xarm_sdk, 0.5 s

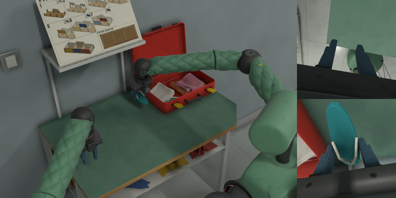R 932 2 896, 28 -3 -96, -1 100 -3, 46. L 616 434 941, 0 0 -100, 1 -100 0, 37. Camera -407 791 1978, 69 -43 -58, -55 -83 -3
right.set_servo_cartesian([932.4, 1.6, 895.6, -178.1, 16.5, -178.9])
right.set_gripper_position(355)
left.set_servo_cartesian([615.9, 433.6, 941.5, 179.9, 0.1, 0.6])
left.set_gripper_position(286)

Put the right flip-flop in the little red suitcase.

right.set_servo_cartesian([863.5, -28.4, 926.4, -181.4, 14.3, -192.7])
right.set_gripper_position(337)
left.set_servo_cartesian([615.7, 433.3, 941.8, 179.9, 0.1, 0.6])
